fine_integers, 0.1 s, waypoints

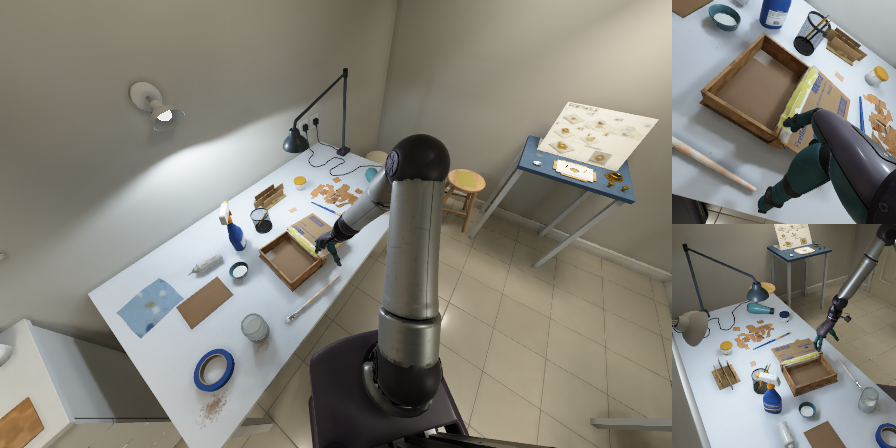R 493 68 100, -24 -2 -97, 80 56 -21, 96, tips 15 -13 123, 24 105 124, 6 106 125, -10 40 66, -22 39 59. Base. Camera 18 137 849, 64 -14 -76, -21 -98 0
49271,6770,10050,-13691,-25977,1961,9600,1483,-1257,12288,2377,10537,12444,612,10635,12499,-956,3994,6583,-2150,3897,5947,0,0,0

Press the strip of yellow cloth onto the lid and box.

49361,6581,8252,-13232,-25423,1266,9600,1485,-1262,12313,2376,10580,12453,609,10615,12502,-961,4009,6576,-2135,3899,5956,-1,1,-4
